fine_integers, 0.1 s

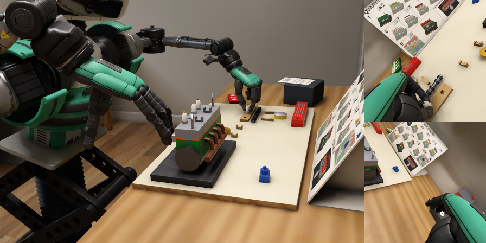R 458 -398 1027, 0 1 -100, 87 50 1, 96, tips 15 -12 123, 21 106 124, 4 106 125, -13 107 122, -28 104 102. L 489 343 842, 3 -2 -100, -94 34 -4, 0, tips 15 -36 124, 16 -58 125, 6 -44 71, -10 -40 63, -21 -40 57. Base. Camera 759 -907 1256, -35 87 -34, 93 36 -6
45847,-39770,102739,15734,27183,118,9600,1497,-1203,12307,2111,10564,12424,396,10632,12533,-1254,10668,12163,-2815,10436,10223,48913,34347,84218,-17885,25628,-531,0,1487,-3646,12403,1586,-5797,12493,629,-4356,7074,-964,-3985,6260,-2089,-3953,5665,0,0,0

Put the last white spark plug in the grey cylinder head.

45861,-39793,102755,15733,27183,120,9600,1492,-1201,12307,2112,10562,12425,393,10631,12533,-1256,10666,12164,-2816,10434,10224,48847,33554,85907,-17967,25512,-506,40,1653,-5138,11923,1779,-4418,12022,627,-4350,6840,-965,-3988,5985,-2089,-3954,5500,-2,-1,-1
